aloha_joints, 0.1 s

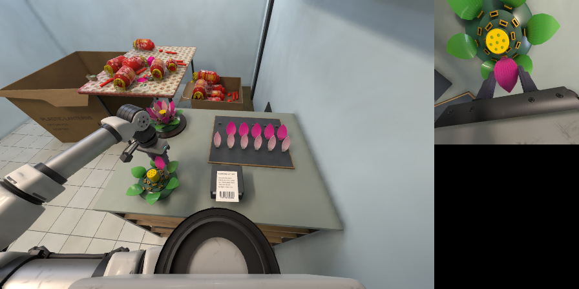R joints -98 100 88 124 81 84 -8, 574 229 81, 4 -2 -100, 30 95 0, 47. Torso joints 581. Base. Head 0 50. Camera 247 0 568, 64 0 -77, 0 -100 0
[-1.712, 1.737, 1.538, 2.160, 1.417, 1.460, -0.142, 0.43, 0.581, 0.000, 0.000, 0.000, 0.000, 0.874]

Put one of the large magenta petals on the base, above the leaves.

[-1.712, 1.734, 1.544, 2.158, 1.422, 1.458, -0.139, 0.37, 0.581, 0.000, 0.000, 0.000, 0.000, 0.874]
